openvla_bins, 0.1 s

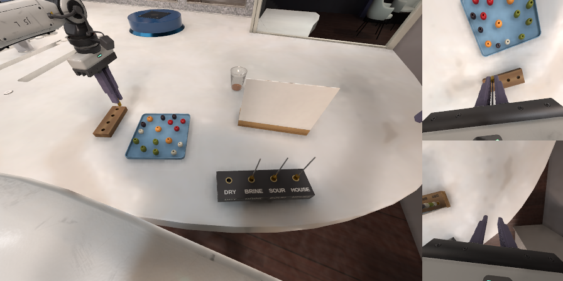R 552 -52 388, 0 63 77, 83 43 -35, 30. L -351 -157 576, -1 63 78, -22 76 -61, 11. Base. Head 20 51. Camera 444, 0 -63 -77

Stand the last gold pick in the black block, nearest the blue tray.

128 128 128 128 128 128 60 144 136 120 128 128 128 0 128 128 128 128 128
